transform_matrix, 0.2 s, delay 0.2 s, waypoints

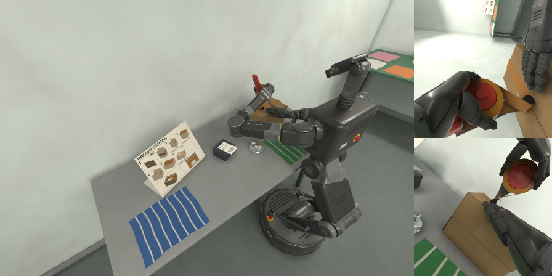R 408 -57 937, 41 15 -90, 86 26 44, 29, tips 56 104 74, 27 143 97, 4 153 102, -18 145 98, -40 123 85. L 527 -27 1119, 75 -17 -64, 0 96 -26, 96, tips 14 8 123, 20 -112 120, 3 -110 125, -13 -107 122, -28 -106 101. Base. Camera -389 914 1876, 67 -33 -67, -50 -86 -8
right matrix: -0.302 0.860 0.412 0.408 0.953 0.262 0.152 -0.057 0.022 0.438 -0.899 0.937; gripper: 0.029; thumb: 0.056 0.104 0.074; index: 0.027 0.143 0.097; middle: 0.004 0.153 0.102; ring: -0.018 0.145 0.098; little: -0.040 0.123 0.085
left matrix: -0.660 0.001 0.751 0.527 -0.197 0.965 -0.174 -0.027 -0.725 -0.263 -0.636 1.119; gripper: 0.096; thumb: 0.014 0.008 0.123; index: 0.020 -0.112 0.120; middle: 0.003 -0.110 0.125; ring: -0.013 -0.107 0.122; little: -0.028 -0.106 0.101
base: 0.000 0.000 0.000

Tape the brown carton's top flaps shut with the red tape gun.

right matrix: -0.302 0.873 0.382 0.408 0.953 0.265 0.148 -0.057 0.028 0.409 -0.912 0.931; gripper: 0.026; index: 0.027 0.141 0.100; middle: 0.004 0.148 0.107; ring: -0.018 0.141 0.102; little: -0.040 0.123 0.086
left matrix: -0.662 -0.005 0.750 0.527 -0.268 0.936 -0.230 0.002 -0.700 -0.353 -0.621 1.114; gripper: 0.089; thumb: 0.013 -0.016 0.125; index: 0.020 -0.088 0.127; middle: 0.005 -0.091 0.127; ring: -0.012 -0.095 0.125
